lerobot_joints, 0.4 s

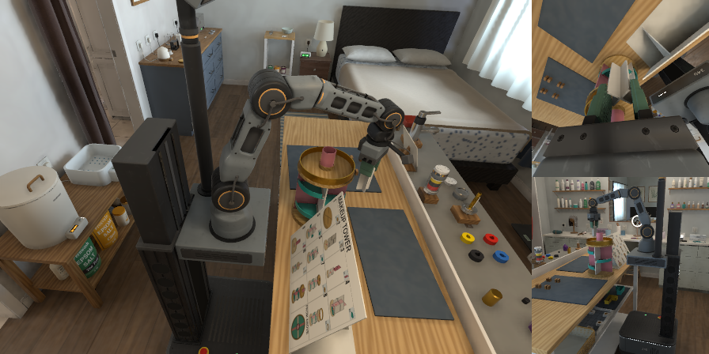R joints -13 13 95 0 72 50, 489 100 361, 1 0 -100, -60 -80 0, 31. Torso joints 579. Base. Camera 196 -631 900, -4 77 -64, 100 7 3
{"j1.pos": -13.2, "j2.pos": 13.5, "j3.pos": 94.6, "j4.pos": -0.2, "j5.pos": 71.5, "j6.pos": 50.3, "grip.pos": 33, "t1.pos": 579.1, "forward.pos": 0.0, "left.pos": 0.0, "turn_left.pos": 0.0}

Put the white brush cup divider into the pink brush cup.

{"j1.pos": -24.0, "j2.pos": 6.7, "j3.pos": 93.1, "j4.pos": -0.2, "j5.pos": 79.8, "j6.pos": 65.0, "grip.pos": 27, "t1.pos": 579.1, "forward.pos": 0.0, "left.pos": 0.0, "turn_left.pos": 0.0}
